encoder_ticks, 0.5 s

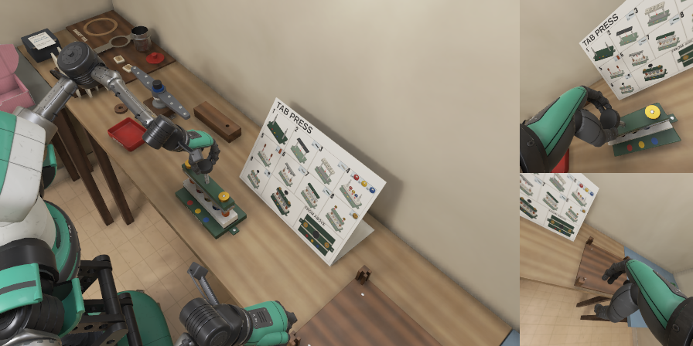R joints 121 94 -86 115 86 -81 22, 440 -411 258, 0 0 -100, 100 -1 0, 50, tips 15 14 124, 24 79 126, 7 79 126, -10 40 66, -21 39 59. L joints 124 35 -102 113 75 -92 100, 493 90 202, 0 0 -100, -91 -42 0, 36, tips 17 -20 125, 24 -71 125, 6 -72 125, -10 -42 56, -22 -42 51. Torso joints 246. Base. Camera 313 -658 1064, 27 58 -77, 91 -42 0
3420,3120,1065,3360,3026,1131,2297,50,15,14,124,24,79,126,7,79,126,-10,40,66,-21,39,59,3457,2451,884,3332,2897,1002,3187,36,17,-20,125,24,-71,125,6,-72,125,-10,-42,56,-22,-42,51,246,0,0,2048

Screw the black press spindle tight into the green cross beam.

3420,3120,1065,3360,3026,1131,2297,50,15,14,124,24,79,126,7,79,126,-10,40,66,-21,39,59,3454,2449,883,3334,2894,1004,3191,22,17,-41,120,23,-61,123,6,-63,122,-10,-43,56,-21,-41,52,246,0,0,2048
